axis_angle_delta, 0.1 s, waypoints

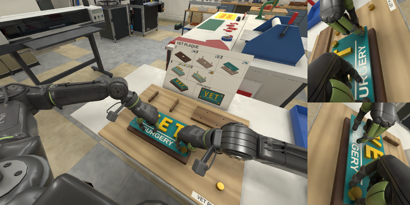R 338 15 74, 1 1 -100, 49 87 1, 2, tips 2 33 125, 27 57 126, 6 44 69, -10 42 62, -21 41 56. L 364 175 72, 1 0 -100, -19 98 0, 17, tips 15 -24 125, 15 -70 125, 6 -43 74, -10 -40 66, -21 -39 59. Base. Camera 94 33 530, 65 29 -70, 40 -92 0

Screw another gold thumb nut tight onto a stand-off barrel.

right position: 0.0 0.0 0.0; rotation: -0.90 0.36 -0.25 0.1; gripper: 0.0; thumb: 1.3 0.5 -0.2; index: -0.8 -0.5 -0.3; middle: 0.0 0.0 0.0; ring: 0.0 0.0 0.0; little: 0.0 0.0 0.0
left position: -0.2 0.2 -1.4; rotation: 0.26 0.96 0.08 0.8; gripper: 3.1; thumb: -0.1 0.9 0.1; index: -0.1 -0.8 0.1; middle: 0.0 0.0 0.0; ring: 0.0 0.0 0.0; little: 0.0 0.0 0.0
base: 0.0 0.0 0.1
